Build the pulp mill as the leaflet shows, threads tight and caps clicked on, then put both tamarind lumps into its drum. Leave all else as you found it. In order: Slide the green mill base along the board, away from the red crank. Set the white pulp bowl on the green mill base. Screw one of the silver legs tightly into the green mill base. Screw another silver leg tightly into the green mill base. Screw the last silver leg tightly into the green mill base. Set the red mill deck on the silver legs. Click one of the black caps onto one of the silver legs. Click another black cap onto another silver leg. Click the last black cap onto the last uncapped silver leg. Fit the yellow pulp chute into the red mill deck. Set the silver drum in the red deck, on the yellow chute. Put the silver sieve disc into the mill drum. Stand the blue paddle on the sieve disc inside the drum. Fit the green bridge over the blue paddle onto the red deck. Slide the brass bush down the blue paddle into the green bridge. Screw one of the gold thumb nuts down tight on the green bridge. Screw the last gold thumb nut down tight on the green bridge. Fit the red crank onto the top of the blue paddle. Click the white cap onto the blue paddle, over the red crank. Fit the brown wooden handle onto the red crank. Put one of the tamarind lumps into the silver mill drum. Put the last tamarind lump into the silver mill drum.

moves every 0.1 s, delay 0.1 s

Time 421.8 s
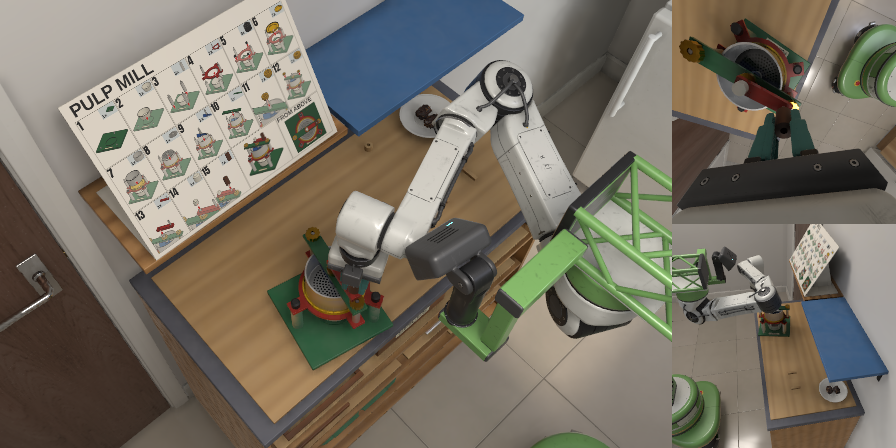C558 R514778390497600503595504468021e575716450

R500506501
R500505501
R500505500
R500506500
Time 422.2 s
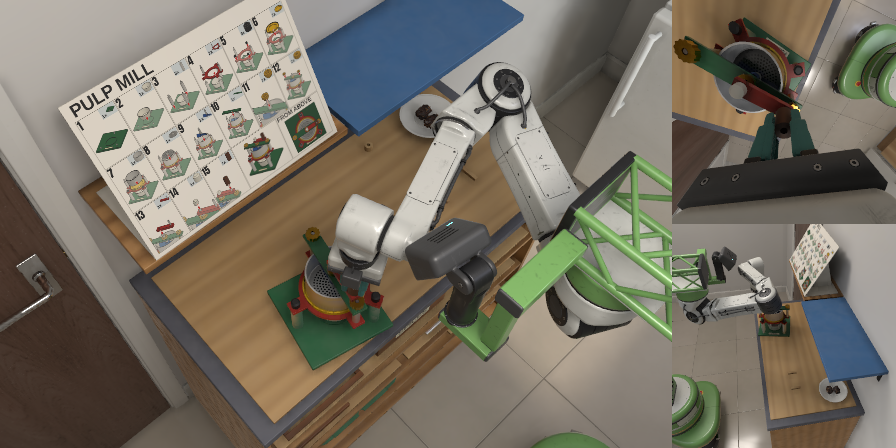C558 R514780390497600503595504468021e575718451

R500505500
R500504501
hold
hold
R500500500
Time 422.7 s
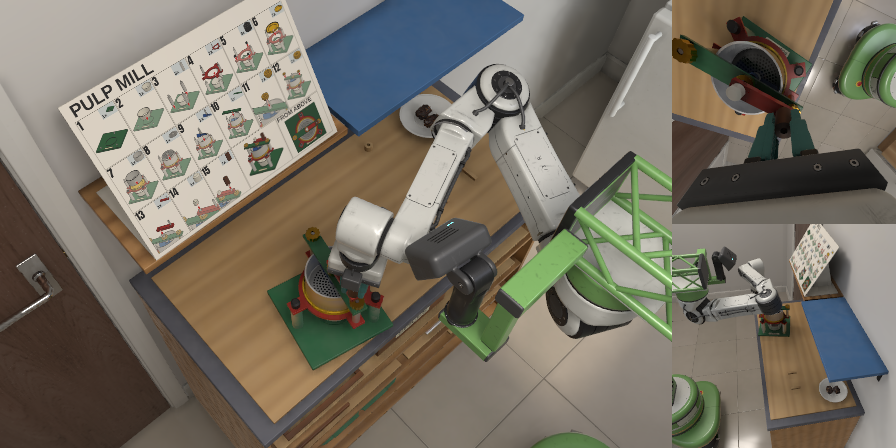C558 R514782390497600503595504468021e575719451

hold
hold
hold
hold
hold
R500500500500500500515
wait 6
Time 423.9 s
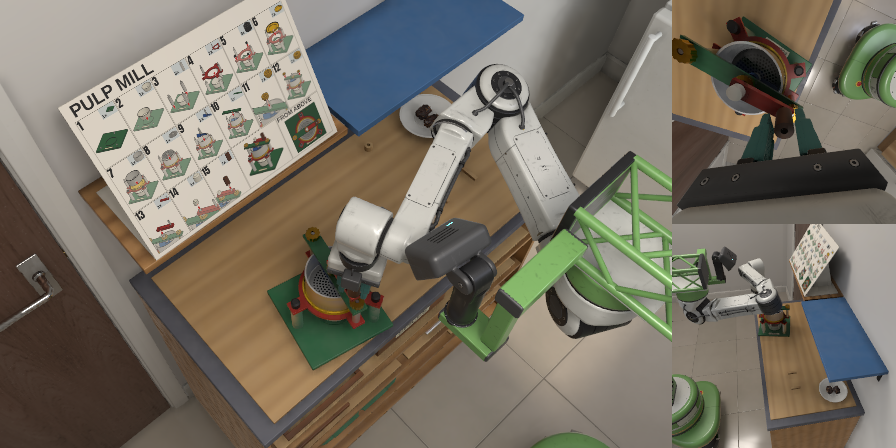C558 R513782390497600503595504468036e574719451

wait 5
R501497500
R501494500
R501491500
R500490500
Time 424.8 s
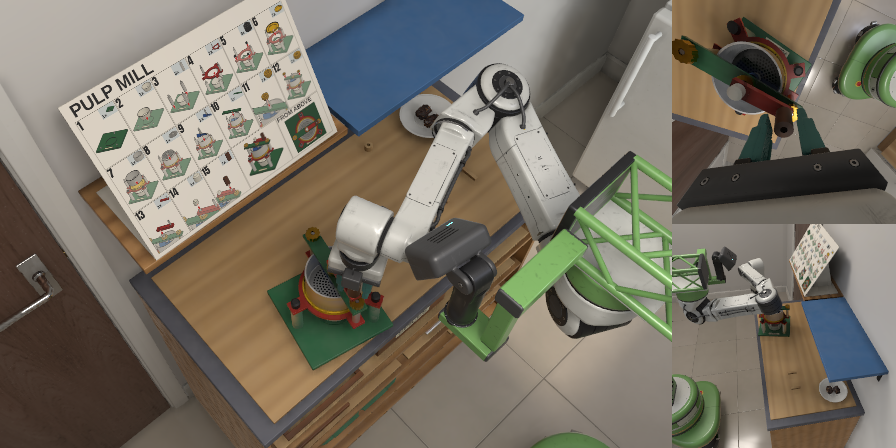C558 R514781390497600503595504468036e575719451

R500491500
R500492499
R500492499
R501493500
